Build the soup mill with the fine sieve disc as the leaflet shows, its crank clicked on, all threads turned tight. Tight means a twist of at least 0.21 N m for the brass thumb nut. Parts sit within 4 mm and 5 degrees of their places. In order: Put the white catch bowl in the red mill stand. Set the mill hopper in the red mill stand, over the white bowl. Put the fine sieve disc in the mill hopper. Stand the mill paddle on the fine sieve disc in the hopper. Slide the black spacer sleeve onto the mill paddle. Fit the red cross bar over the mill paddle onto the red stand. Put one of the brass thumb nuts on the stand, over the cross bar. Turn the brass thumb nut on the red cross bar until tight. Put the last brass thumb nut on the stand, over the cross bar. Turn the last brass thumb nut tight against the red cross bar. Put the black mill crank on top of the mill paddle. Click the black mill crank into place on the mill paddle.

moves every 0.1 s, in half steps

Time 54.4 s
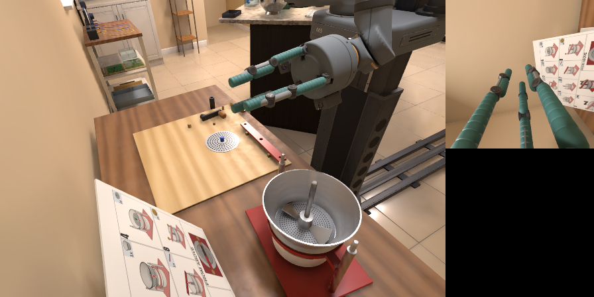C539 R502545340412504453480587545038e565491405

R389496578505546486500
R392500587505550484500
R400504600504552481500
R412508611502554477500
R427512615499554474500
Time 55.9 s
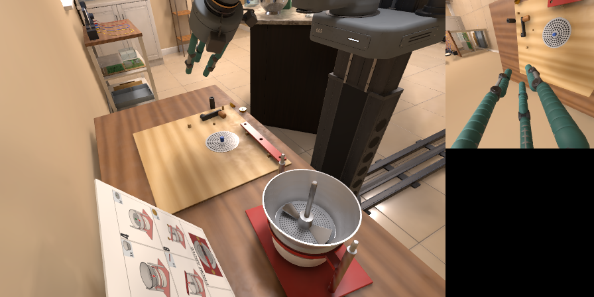C539 R479558411466579550581552473038e532464411

R546508499468538476500e496474526
R542502486467534481500e501476526
R536498477466534485500e504478525
R529494474468532486500e505482524
R521490471468528489500e508484523
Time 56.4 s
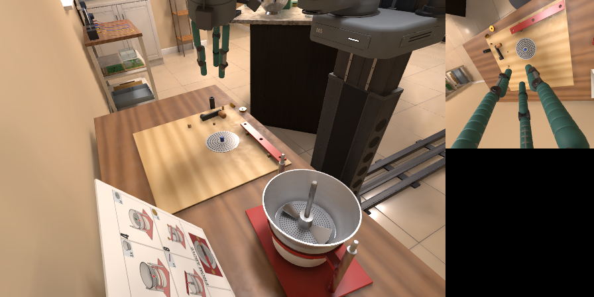C539 R489558406493595529572525435038e532458418

R515486469470524493500e512484521
R511484471474522496500e513486517
R507484473476520495500e512490514
R503486475480516498500e511492513
R501486478483512500500e511492513
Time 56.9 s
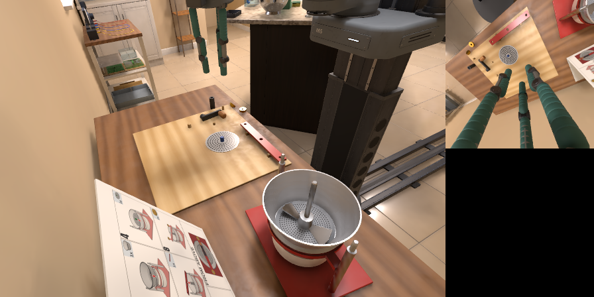C539 R491554399500600507559506419038e535454423

R500488483486510499500e510492510
R498490489490508500500
R497494493494506501500
R500498497
hold
hold
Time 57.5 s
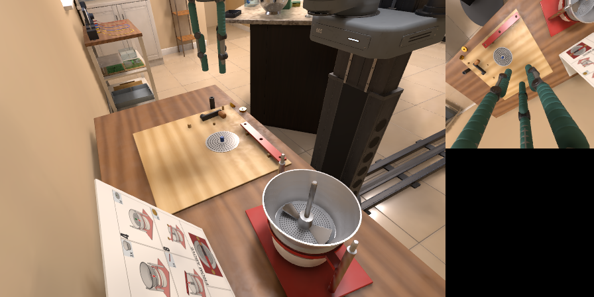C539 R491552397500600500554500416038e537453424

R496514526500500500503
R490530555
R486542577500502500500
R485548588500504500500
R485550593
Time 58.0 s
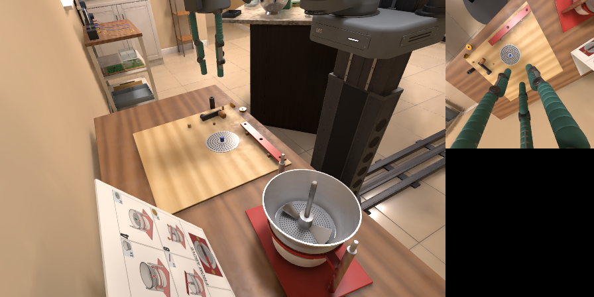C539 R488560412500600500553500415041e533453431

R486548591500502500500
R486548591500504500500
R485550593
R485550593502504501500
R486550591502504501500
